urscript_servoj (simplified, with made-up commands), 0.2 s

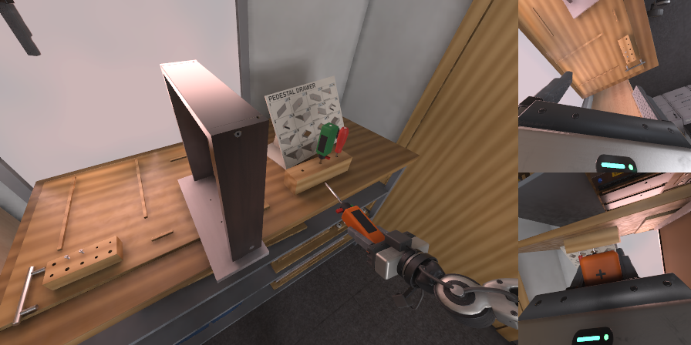R joints 60 85 -119 127 -57 -44 -54, 379 -293 98, 89 23 -39, -25 97 0, 42. L joints 129 34 -117 41 -68 110 76, 525 381 471, 2 3 -100, -95 31 -1, 110. Torso joints 478. Base. Camera 124 -8 539, 75 -8 -66, -10 -99 0
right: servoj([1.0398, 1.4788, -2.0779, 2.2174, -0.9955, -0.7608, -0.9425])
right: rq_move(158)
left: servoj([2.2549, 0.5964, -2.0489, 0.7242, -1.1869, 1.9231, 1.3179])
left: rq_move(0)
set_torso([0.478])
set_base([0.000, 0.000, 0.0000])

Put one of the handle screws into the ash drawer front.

right: servoj([1.0384, 1.4807, -2.0784, 2.2181, -1.0026, -0.7630, -0.9379])
right: rq_move(181)
left: servoj([2.2552, 0.5957, -2.0491, 0.7275, -1.1871, 1.9232, 1.3209])
set_base([0.000, 0.000, 0.0490])
